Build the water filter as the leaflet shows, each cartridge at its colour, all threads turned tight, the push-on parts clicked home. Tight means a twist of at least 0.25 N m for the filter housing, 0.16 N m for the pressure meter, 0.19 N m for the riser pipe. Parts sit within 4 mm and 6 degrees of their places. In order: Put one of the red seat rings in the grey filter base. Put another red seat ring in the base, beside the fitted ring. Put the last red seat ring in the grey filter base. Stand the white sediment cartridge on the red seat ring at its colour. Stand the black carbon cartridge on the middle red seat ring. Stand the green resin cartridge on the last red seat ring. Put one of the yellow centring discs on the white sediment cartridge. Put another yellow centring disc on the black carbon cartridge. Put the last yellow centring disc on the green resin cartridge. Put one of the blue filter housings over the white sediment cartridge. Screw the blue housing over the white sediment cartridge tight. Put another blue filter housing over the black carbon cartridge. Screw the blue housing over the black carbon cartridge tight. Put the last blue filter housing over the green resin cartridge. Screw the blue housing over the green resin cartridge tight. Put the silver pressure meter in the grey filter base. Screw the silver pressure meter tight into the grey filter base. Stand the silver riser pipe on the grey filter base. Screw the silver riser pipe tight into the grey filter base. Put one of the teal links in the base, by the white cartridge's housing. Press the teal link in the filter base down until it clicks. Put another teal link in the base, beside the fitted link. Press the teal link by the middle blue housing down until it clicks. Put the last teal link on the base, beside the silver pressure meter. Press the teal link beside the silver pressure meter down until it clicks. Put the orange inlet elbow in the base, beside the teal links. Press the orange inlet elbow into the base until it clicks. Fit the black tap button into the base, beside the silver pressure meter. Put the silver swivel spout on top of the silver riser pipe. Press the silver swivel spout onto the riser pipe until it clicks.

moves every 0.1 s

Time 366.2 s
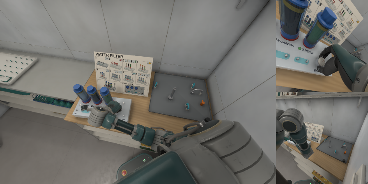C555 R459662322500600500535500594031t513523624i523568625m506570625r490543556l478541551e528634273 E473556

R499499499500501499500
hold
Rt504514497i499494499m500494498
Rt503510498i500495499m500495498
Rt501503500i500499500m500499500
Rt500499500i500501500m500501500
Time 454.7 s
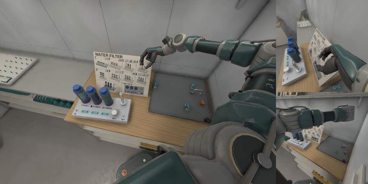C556 R506610374453580463436498577025t515527624i524568625m506567625r490540566l479539559e596551312 E473556

R545483524513492492500t500500499i500498500m500499500
R543486521513491492500t501512497i499492499m500492498r500500499l500500499
R539497517513492493500t500501500i500498500m500498500r500499500l500499500
R532511513513493494500t500505499i500497499m500497499r499500500
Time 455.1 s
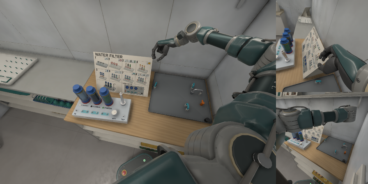C556 R526606385466591476426490567017t515532623i523564625m506563624r490540565l479539559e598551310 E473556

R523525508513493495500t499494502i501503501m500503501r500500501l500500501
R516534505513493495500e499505503
R510540502513493495500e497505504
R505540500513493496500
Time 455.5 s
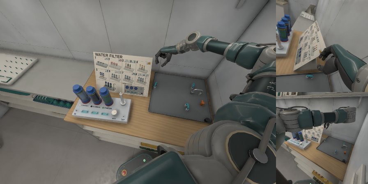C556 R532618388472595488420484558023t515528624i524566626m506565625r490540566l479539560e598552310 E473556

R502540498512493497500
R501540498511494497500
R500540498511494497500
R499540497511495498500
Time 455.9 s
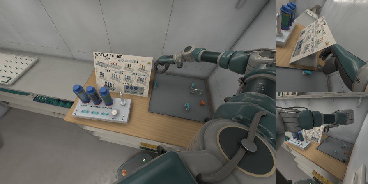C556 R533637388477597502414478547023t515528624i524566626m506566625r490540566l479539560e596557311 E473556

R499541497510495499500e494524502
R500542497508496499500e493530502
R500543498505497499500e490533502
R499542499e487533503
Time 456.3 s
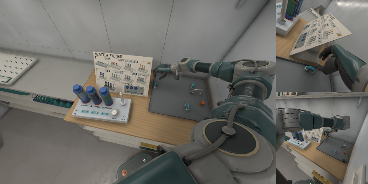C556 R533654388477597510412475540023t515528624i524566626m506566625r490540566l479539560e593567312 E473556

R499535498e488529502
R499526498e490524501
R500513498
hold
